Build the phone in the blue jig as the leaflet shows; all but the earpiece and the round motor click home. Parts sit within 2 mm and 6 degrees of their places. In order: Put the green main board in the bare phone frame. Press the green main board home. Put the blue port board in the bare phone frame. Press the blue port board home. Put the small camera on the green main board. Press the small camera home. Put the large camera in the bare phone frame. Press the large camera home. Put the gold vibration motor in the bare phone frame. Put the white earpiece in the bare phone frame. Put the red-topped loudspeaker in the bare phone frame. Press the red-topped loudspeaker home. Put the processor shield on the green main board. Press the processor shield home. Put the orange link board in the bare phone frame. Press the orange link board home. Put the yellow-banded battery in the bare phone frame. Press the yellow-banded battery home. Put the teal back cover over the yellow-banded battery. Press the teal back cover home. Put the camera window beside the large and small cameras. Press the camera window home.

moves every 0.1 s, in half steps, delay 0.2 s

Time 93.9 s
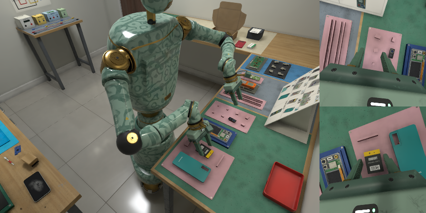C542 R547683375536587467433500426060e470628348 L600670443538586466436498423050e595620532

R500504500
hold
hold
R498500501500500500486
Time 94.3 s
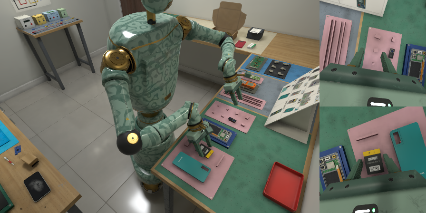C542 R547684375536587467433499426060e470629349 L600670443538586466436498423050e595620532

hold
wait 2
R500496500
R501484504
R504472509
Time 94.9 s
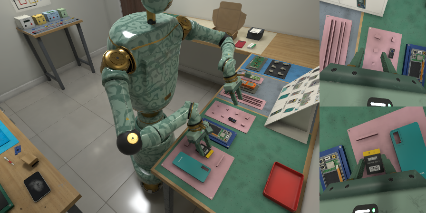C542 R547684375536587467433499426049e470629349 L600670443538586466436498423050e595620532

R512466525500498500500
R522468545500496500500
R533478564500494500500
R538488578
